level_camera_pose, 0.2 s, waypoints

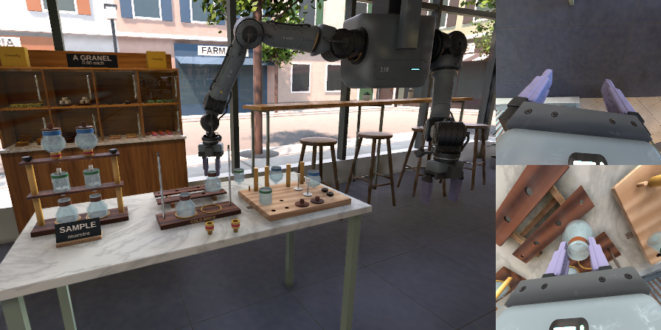R -154 330 1163, 0 100 0, 100 0 -8, 38. L 602 344 866, 0 100 0, 98 0 21, 94. Base. Camera 1181, 0 25 97, 100 2 0
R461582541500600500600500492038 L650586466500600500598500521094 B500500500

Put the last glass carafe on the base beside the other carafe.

R456582531500600500600500492031
